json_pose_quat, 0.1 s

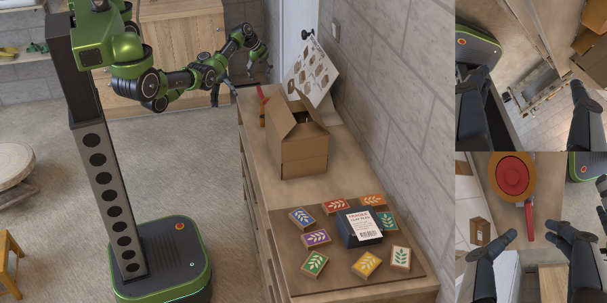R 667 222 156, 0 0 -100, -98 18 0, 45, tips 0 -32 146, 12 31 147, -12 31 147. L 489 230 68, -6 -74 -67, 57 -57 59, 126, tips 0 75 146, 12 -74 147, -12 -74 146. Base. Camera 25 -1567 1193, 19 77 -61, 95 -30 -8
{"right": {"position": [0.667, 0.222, 0.156], "rotation": [0.001, 0.642, -0.767, -0.002], "gripper": 0.045, "thumb": [0.000, -0.032, 0.146], "index": [0.012, 0.031, 0.147], "middle": [-0.012, 0.031, 0.147]}, "left": {"position": [0.489, 0.230, 0.068], "rotation": [0.381, 0.874, 0.262, -0.149], "gripper": 0.126, "thumb": [0.000, 0.075, 0.146], "index": [0.012, -0.074, 0.147], "middle": [-0.012, -0.074, 0.146]}, "base": [0.000, 0.000, 0.000]}

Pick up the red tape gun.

{"right": {"position": [0.667, 0.221, 0.129]}, "left": {"position": [0.489, 0.229, 0.041], "thumb": [0.000, 0.074, 0.145], "middle": [-0.012, -0.074, 0.147]}}
